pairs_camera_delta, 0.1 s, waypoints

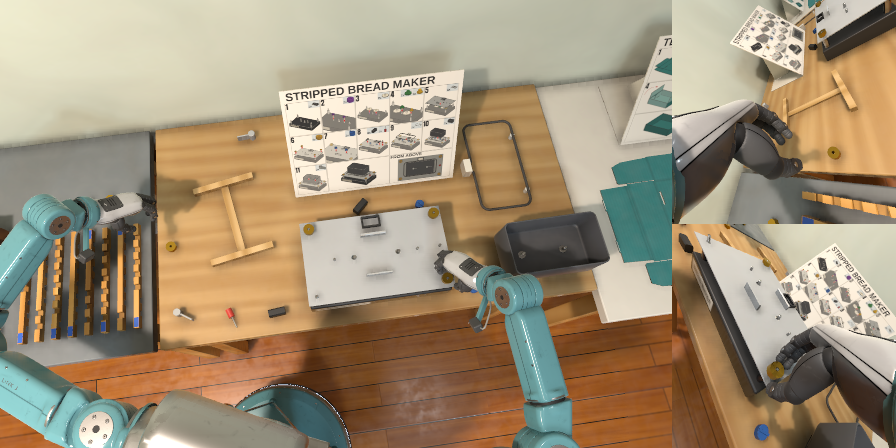R 261 121 1106, 0 32 95, -60 -76 26, 33, tips 15 23 124, 24 71 125, 6 70 125. L -447 -6 1113, 1 32 95, -76 62 -20, 34, tips 16 -22 125, 24 -71 126, 6 -71 125. Base. Camera 1195, 0 -32 -95

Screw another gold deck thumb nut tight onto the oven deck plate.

R: position x=-5 y=+0 z=+0 rotation rx=+0.2 ry=+0.2 rz=+0.2 grip=-1 thumb thumb_x=+1 thumb_y=+1 thumb_z=+0 index index_x=+0 index_y=-3 index_z=+0 middle middle_x=+0 middle_y=+0 middle_z=+0 | L: position x=+0 y=+0 z=+0 rotation rx=+0.1 ry=+0.1 rz=+0.5 grip=+1 thumb thumb_x=+0 thumb_y=+0 thumb_z=+0 index index_x=+0 index_y=+0 index_z=+0 middle middle_x=+0 middle_y=-1 middle_z=-1 | base forward=+0 left=+0 turn_left=+0.0
